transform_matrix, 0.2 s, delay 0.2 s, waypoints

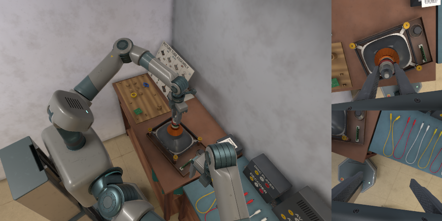R 348 -400 379, 0 0 -100, 0 -100 0, 128. L 559 -1 235, 0 0 -100, -20 -98 0, 38. Base. Camera 54 -508 1144, 42 50 -76, 78 -63 2
right matrix: 1.000 -0.001 -0.002 0.348 -0.001 -1.000 0.000 -0.400 -0.002 0.000 -1.000 0.379; gripper: 0.128
left matrix: 0.980 -0.197 0.000 0.559 -0.197 -0.980 0.001 -0.001 0.000 -0.001 -1.000 0.235; gripper: 0.038
base: 0.000 0.000 0.000

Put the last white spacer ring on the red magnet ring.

right matrix: 1.000 -0.001 -0.001 0.348 -0.001 -1.000 -0.001 -0.401 -0.001 0.001 -1.000 0.379
left matrix: 0.981 -0.196 -0.002 0.558 -0.196 -0.981 0.002 -0.001 -0.002 -0.002 -1.000 0.234; gripper: 0.048
base: 0.000 0.000 -0.001
